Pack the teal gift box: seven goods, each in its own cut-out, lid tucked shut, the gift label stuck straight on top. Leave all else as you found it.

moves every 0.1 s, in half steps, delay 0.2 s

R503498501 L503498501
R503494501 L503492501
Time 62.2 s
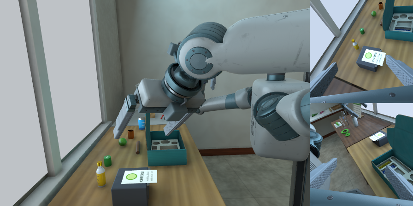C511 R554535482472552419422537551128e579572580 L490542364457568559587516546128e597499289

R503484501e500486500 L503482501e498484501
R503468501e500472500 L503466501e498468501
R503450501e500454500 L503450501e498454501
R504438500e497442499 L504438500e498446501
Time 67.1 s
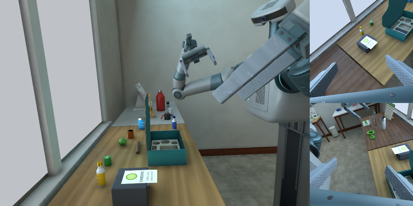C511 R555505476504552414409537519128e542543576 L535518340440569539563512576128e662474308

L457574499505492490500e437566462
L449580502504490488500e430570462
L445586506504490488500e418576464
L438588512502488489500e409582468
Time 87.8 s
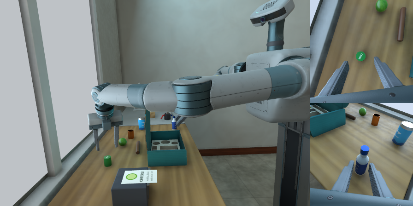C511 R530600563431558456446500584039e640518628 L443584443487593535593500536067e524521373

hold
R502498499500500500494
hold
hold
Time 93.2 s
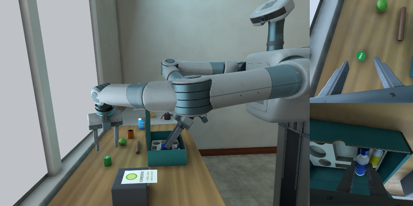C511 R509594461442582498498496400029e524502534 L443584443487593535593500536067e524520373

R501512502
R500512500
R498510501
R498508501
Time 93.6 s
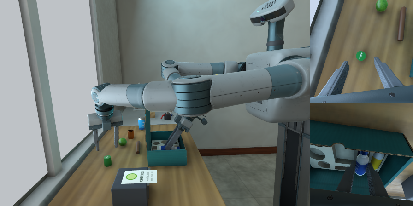C511 R509597461443582499498497400029e523504533 L443584443487593535593500536067e524520373

R498508501
R501508502
hold
R503502501500500500510
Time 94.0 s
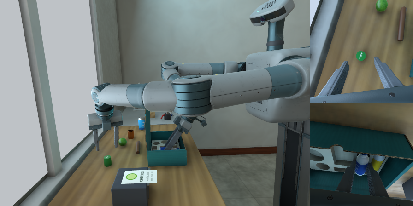C511 R508599461442582499498497400029e523506533 L443584443487593535593500536067e524520373

R502500499500500500503
hold
hold
hold
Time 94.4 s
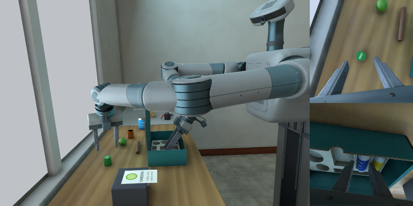C511 R508599461442582499498497400039e523506533 L443584443486593535593500536067e524520373

R503498501
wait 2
R507482502 L500512506
R513466501 L498528511
R518448504 L496544518498500501500
R520436507 L493552522
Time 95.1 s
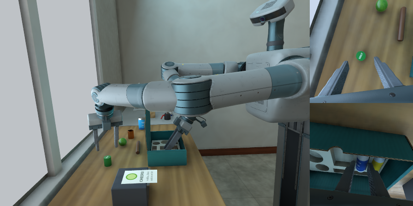C511 R508599461443582499498497400032e523506533 L443585443486593535593500536067e524520373

R523424515 L494552524
R524420523 L494546519
R521428528 L497536516
R516442526 L499532513
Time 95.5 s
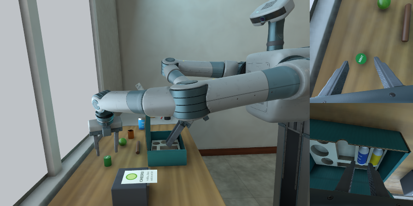C511 R511590462442582499498497400032e524499535 L442593446487593535593500536067e523524377

R511462517 L498530511
L498528511
R503492503 L499520509
hold
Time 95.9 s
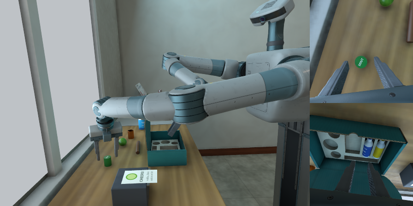C511 R514580466442582499498497400032e526491539 L441599448486593535593500536067e523527381

hold
hold
L504496500500500500494
hold
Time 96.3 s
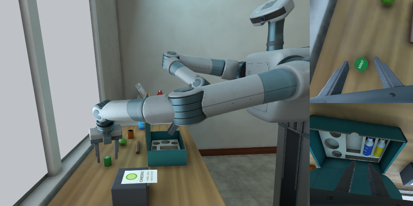C511 R514579466443582499498497400032e526491540 L440602449486593535593500536067e523529383

hold
L503498501500500500494
hold
L503498501500500500494
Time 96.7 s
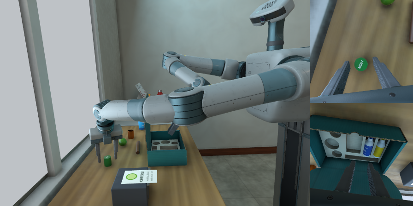C511 R514579466443582499498497400032e526491540 L440602449486593535593500536061e523529383

hold
L502498499500500500494
hold
L504498499500500500494
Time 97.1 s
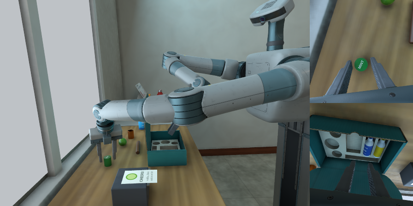C511 R514579466443582499498497400032e526491540 L440602449487593535593500536049e523529383

L504496500
L504496500500500500494
hold
L503498501500500500494
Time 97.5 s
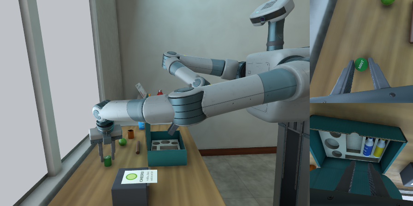C511 R514579466443582499498497400032e526491540 L440602449487593535593500536037e523529383

hold
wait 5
L503496501
hold
hold
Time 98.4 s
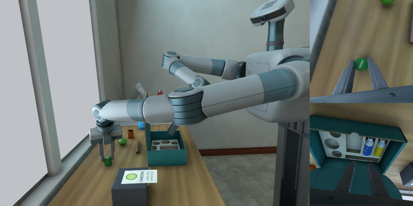C511 R514579466443582499498497400032e526491540 L440602449487593535593500536032e523529383

R500496511496506500540e504498516 L504476500
R497494520489512500500 L509456495
R493490539480522499500 L526438473500492500500
R491488555474530499500 L549434449499484498500
R488486571466538496500 L571436427499480496500
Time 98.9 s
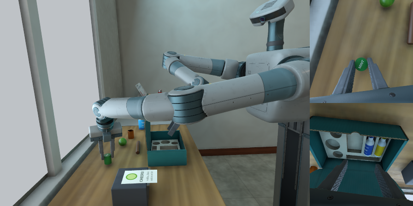C511 R513579468443582499494494400072e527490541 L441598449487593535593500536032e523528382

R487484584461546493500 L588442411500480496500
R489486596458550490500 L597444406500482496500
R494490603457554488500e567530650 L602446406502484495500
R497492606456556486500 L605446409502484495500
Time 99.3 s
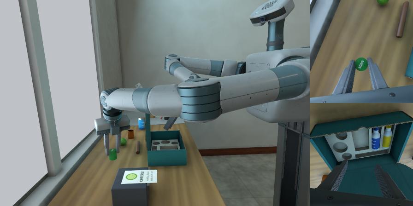C511 R511577479444583495472476407072e531494558 L451588437484593533589500546032e527521364

R501494604456556486500 L608446412502484495500
R503498604458556486500 L612446417502480493500
R503500604458556486500 L616444427500478494500e573466404
R500504603459556488500 L623448447500474494500e569466416
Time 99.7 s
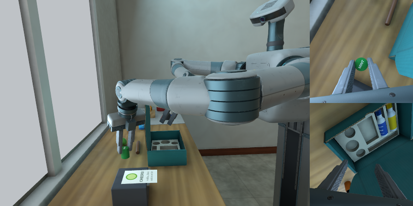C511 R510576496449585491444459428072e542499582 L468580423482593532584498554032e538516342

R499506599459558488500 L629454473500470496500e559466435
R495510594460558489500 L623468516500464496500
R489510590460558489500 L613482556499462496500
R480514584459558492500 L594500591499464496500
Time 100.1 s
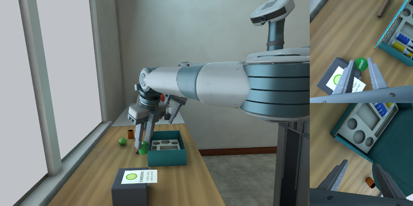C511 R510577514452587486420450465072e562507605 L489571415478593529573496568032e552510326

R472514579459558492500e579526552 L576512612497466497500
R463516572459560494500 L562522624497470499500
R455514562460560496500 L553526630498472501500
R445516553459558498500 L547530632498474501500e415510628
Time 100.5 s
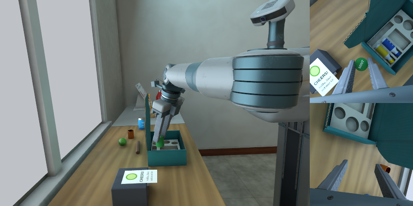C511 R506579525452586482413451500072e573511613 L501572429475594523560496580032e547508331

R435516544457558499500 L545532631499474503500e420514639
R425516534457556499500 L543536631499476503500e427518647
R416514527455556500500 L543538631499476503500e435522657
R410516517455556500500 L542540629499476503500e445526660
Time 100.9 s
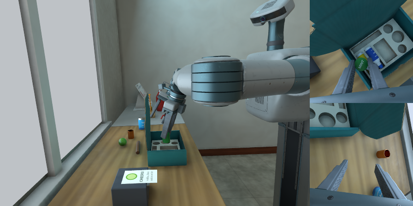C511 R497582534447582479418457539072e581515617 L509577450472594518547498588032e533509351

R405512510454554502500e479524491 L541538628500476504500e455528664
R404512502453554500500e464532477 L543540625500474504500e466534665
R409512496453552500500 L544540618500474506500e479538662
R422510491457546499500 L539534599502476506500e489530636
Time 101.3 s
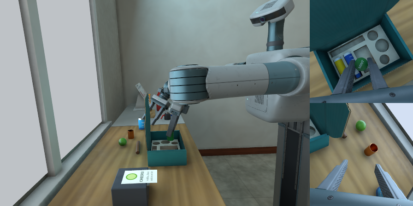C511 R482585537441577476436472571072e579519616 L515584472468594512535499594032e523513376

R441508490463540497500 L529524572502480506500e497526599
R460504491471530496500 L520514542
R476500492478522498500
L506502504500498500500
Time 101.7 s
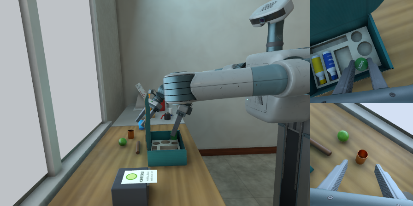C511 R469587536436572475456493590072e574525612 L520589487464593508522500598032e520518400

R497500497494506500500
L502498499
hold
hold
